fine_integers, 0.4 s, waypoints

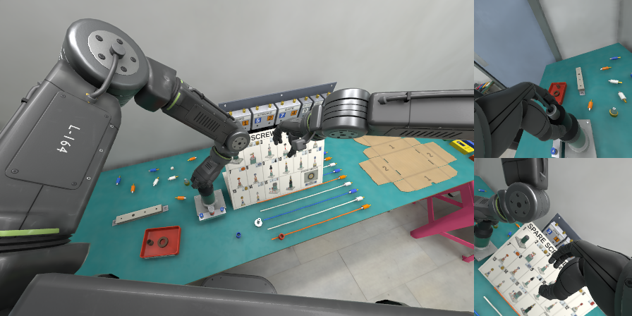R 461 -101 332, 0 0 -100, 86 50 0, 40, tips 12 13 105, 20 66 105, 5 65 105, -8 34 56, -18 33 50. L 423 140 196, 15 19 -97, 78 -63 0, 33, tips 12 -17 105, 20 -62 106, 6 -63 106, -8 -34 55, -18 -33 50. Base. Head 4 52. Camera 129 5 700, 61 5 -79, 8 -100 0
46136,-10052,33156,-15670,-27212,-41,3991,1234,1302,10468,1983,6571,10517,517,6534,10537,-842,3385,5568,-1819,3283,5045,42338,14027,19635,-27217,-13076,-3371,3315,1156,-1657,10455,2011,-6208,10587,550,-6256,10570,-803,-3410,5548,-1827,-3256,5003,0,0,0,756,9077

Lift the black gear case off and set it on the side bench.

46181,-10109,33134,-15666,-27206,-45,3985,1228,1316,10490,1979,6580,10549,514,6552,10542,-845,3385,5527,-1803,3290,5049,42575,13961,19625,-16639,-24253,-2064,1633,1454,-3018,10150,1932,-5291,10347,471,-5575,10342,-803,-3410,5248,-1727,-3256,4803,3,15,5,766,9074
